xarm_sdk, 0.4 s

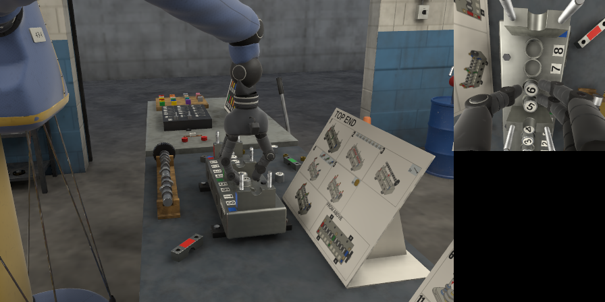R 716 -365 124, 0 0 -100, -100 -5 0, 28, tips 0 -25 177, 15 26 178, -15 25 178. Base. Camera 561 -1335 513, 10 94 -31, 99 -11 -2
arm.set_servo_cartesian([716.1, -365.4, 123.8, -179.8, 0.1, -87.1])
arm.set_gripper_position(155)
arm.move_thumb(0.0, -25.1, 176.6)
arm.move_index(15.2, 25.6, 177.7)
arm.move_middle(-15.2, 24.8, 177.6)
base.move(0.0, 0.0, 0.0)

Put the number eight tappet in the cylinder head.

arm.set_servo_cartesian([729.0, -344.4, 188.9, -179.8, 0.2, -87.6])
arm.set_gripper_position(190)
arm.move_thumb(0.0, -29.3, 176.6)
arm.move_index(15.2, 27.4, 177.7)
arm.move_middle(-15.2, 27.4, 177.6)
